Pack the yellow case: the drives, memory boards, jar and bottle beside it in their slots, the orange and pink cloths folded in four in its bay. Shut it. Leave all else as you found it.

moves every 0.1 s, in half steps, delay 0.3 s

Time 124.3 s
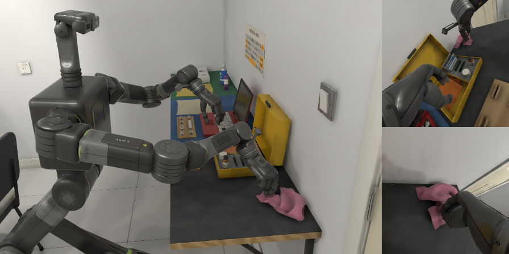C523 R553665484501600500574499433000t516549621i524557625m506552623r490542558l478541552e476609447 L514634568507600495416509554033t515477625i524429625m506429625r490460566l479461560e442625632

R500496504492502493500t499485500i500512500m500515500
R504494512484504485500m500512500
R505494519479506478500
R506494524474506472500t500497500
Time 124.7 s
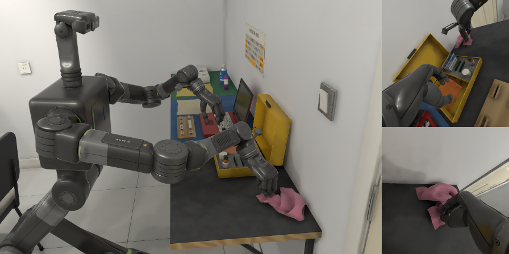C523 R554665484501600499574499433000t515540624i524555625m507554626r490541565l479539559e476609447 L514634568507600495416509554033t515477625i524429625m506429625r490460566l479461560e442625632

R506492524473506472500
R508496523471508471500
R508504523471510471500
R505514519477510478500
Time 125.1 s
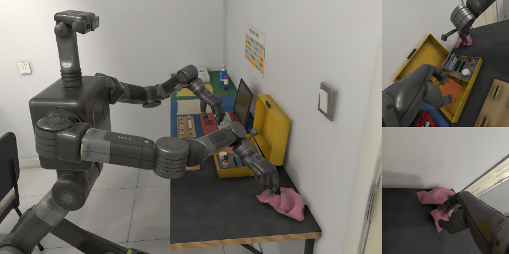C523 R555664487514598486570480432023t515528624i524566626m507566626r490540566l479539560e477609454 L514634568507600495416509554033t515477625i524429625m506429625r490460566l479461560e442625632

R503522514483510484500
R502520501491506490500
R500514489
R501504477499500497500
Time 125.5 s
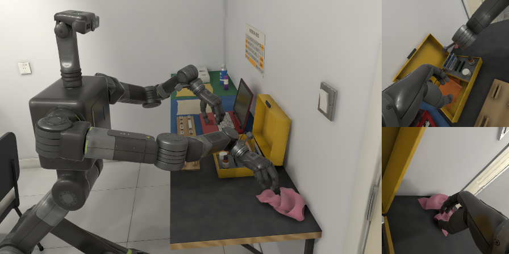C523 R558665491530590467560456434024t515527624i524566626m507566626r490540566l479539560e476612467 L514634568507600495416509554033t515477625i524429625m506429625r490460566l479461560e442625632

R500500474
R499498476
R499498480
R498498488
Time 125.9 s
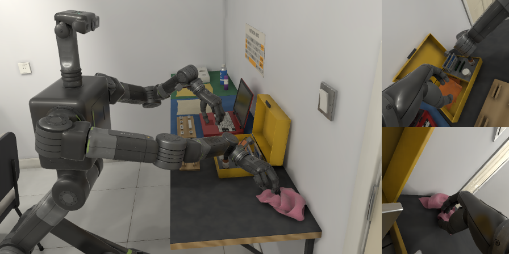C523 R558668490533587462556450434024t515527624i524566626m507566626r490540566l479539560e474615471 L514634568507600495416509554033t515477625i524429625m506429625r490460566l479461560e443625632

hold
hold
hold
R495494502500498500500t499497500i500501500m500502500
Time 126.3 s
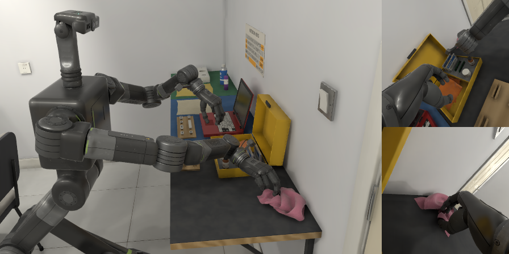C523 R559668487533587462556450434024t515528624i524566626m507566626r490540566l479539560e475615467 L514634568507600495416509554033t515477625i524429625m506429625r490460566l479461560e442625632

R493488506500496500500t499496500i500502500
R488480504500490500500t499495500i500503500m500503500
R482476497500486500500t500498500e511470452
R477480487500484500500e511466442
R476488480500486500500e506470447
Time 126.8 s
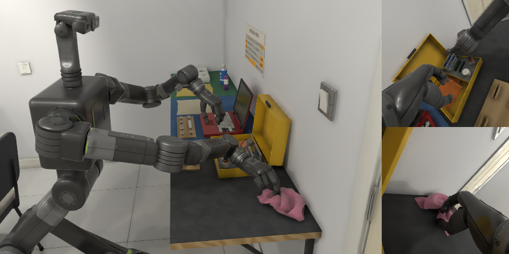C523 R558668487533587463557450435027t515526624i524567626m507568626r490540566l479539560e475614467 L514634568507600495416509554033t515477625i524429625m506429625r490460566l479461560e442625632

R479498478e501480460
R483502484501494503500e502484475
R490500492
hold
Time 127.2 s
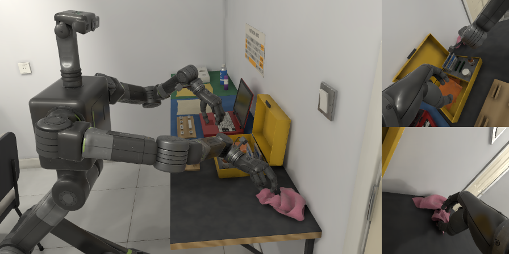C523 R555664486537586466563450441031t515523624i524570626m507569626r490540566l479539560e477609456 L514634568507600495416509554033t515477625i524429625m506429625r490460566l479461560e442625632

hold
hold
R497498503506500507500e502488501
R493498506514500514500e503476497
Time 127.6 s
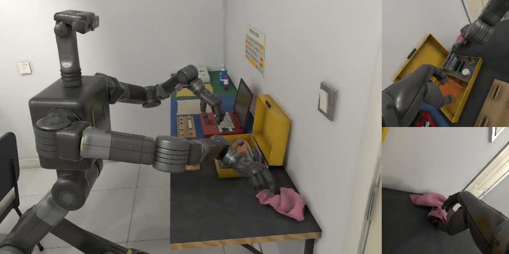C523 R553665484537587467565450443031t515523624i524570626m507569626r490540566l479539560e477606452 L514634568507600495416509554033t515477625i524429625m506429625r490460566l479461560e442625632

R489494506526500528500e503472482
R487494501533500535500
R488494497531500534500
R491494496523500524500
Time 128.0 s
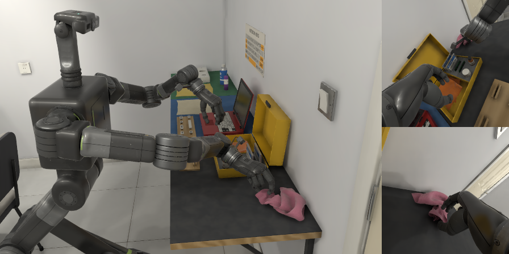C523 R552665485531591472568458440031t515523624i524570626m507569626r490540566l479539560e478604452 L514634568507600495416509554033t515477625i524429625m506429625r490460566l479461560e442625632

R494496498512500513500
hold
hold
hold
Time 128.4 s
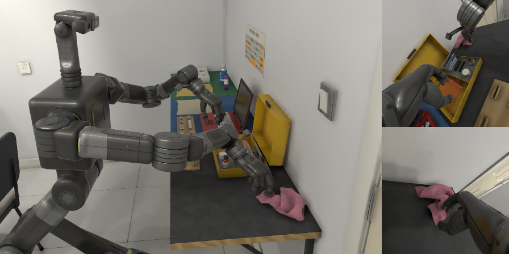C523 R549664486512599490574484435031t515523624i524570626m507569626r490540566l479539560e477601446 L514634568507600495416509554033t515477625i524429625m506429625r490460566l479461560e442625632

hold
hold
hold
R499500497
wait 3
R499498497499500497500
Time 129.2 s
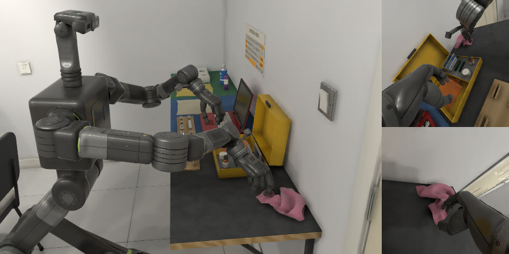C523 R549665486511599491574486435031t515523624i524570626m507569626r490540566l479539560e477601446 L514634568507600495416509554033t515477625i524429625m506429625r490460566l479461560e442625632

R501496496493496491500
R505496493484492481500
R508500490478492474500
R508508490478494474500
R505516493485496483500
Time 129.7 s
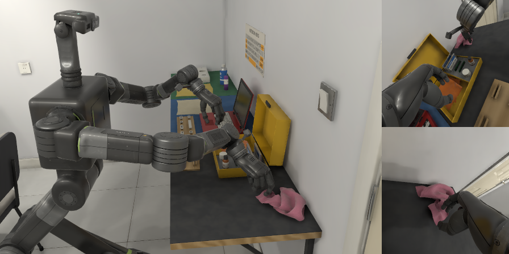C523 R550665485513599489574483435031t515523624i524570626m507569626r490540566l479539560e477601446 L514634568507600495416509554033t515477625i524429625m506429625r490460566l479461560e442625632

R499518497
R499512497501500498500
R496504499
R492500499
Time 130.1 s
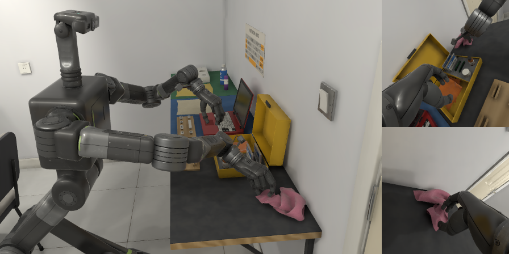C523 R552666484529593477573463442031t515523624i524570626m507570626r490540566l479539560e477603448 L514634568507600495416509554033t515477625i524429625m506429625r490460566l479461560e442625632

R484500502
R476502506502502501500
R471502508503504503500
R468504509506506507500
